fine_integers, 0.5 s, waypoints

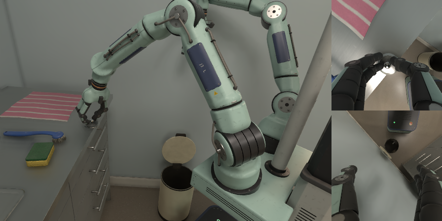R 599 -231 1206, 0 0 -100, 0 100 0, 152, tips 0 -92 177, 15 90 178, -15 90 178. L 671 391 943, 33 9 -94, -6 -99 -12, 16, tips 0 19 177, 15 -19 178, -15 -19 178. Camera -138 784 1442, 60 -66 -46, -71 -70 9
59901,-23117,120598,16,31411,18,15230,0,-9176,17672,1517,9013,17823,-1517,9013,17823,67110,39132,94302,-29872,1236,-5028,1605,0,1938,17661,1517,-1914,17798,-1517,-1921,17817

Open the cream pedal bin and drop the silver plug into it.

59887,-23130,120607,18,31415,18,15230,0,-9174,17672,1517,9012,17824,-1517,9012,17824,67158,39141,94123,-29872,1233,-5059,0,0,638,17151,1517,-881,17463,-1517,-857,17428
